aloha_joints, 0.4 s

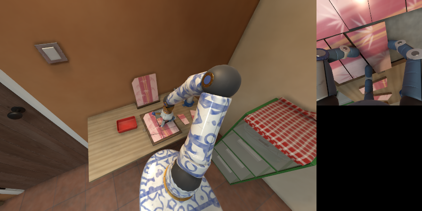R joints 49 28 43 130 -40 27 69, 432 -73 821, 13 0 -99, 71 -70 10, 57, tips 0 -29 133, 43 25 147, -26 14 133. Torso joints 475. Base. Camera 16 126 1498, 64 -22 -74, -32 -95 0
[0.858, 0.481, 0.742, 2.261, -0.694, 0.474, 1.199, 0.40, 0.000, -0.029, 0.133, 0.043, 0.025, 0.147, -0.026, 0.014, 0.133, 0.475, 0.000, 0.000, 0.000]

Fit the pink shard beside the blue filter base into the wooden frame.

[0.854, 0.516, 0.751, 2.228, -0.662, 0.534, 1.180, 0.29, 0.000, -0.028, 0.132, 0.032, 0.017, 0.146, -0.024, 0.015, 0.133, 0.475, 0.000, 0.000, 0.000]
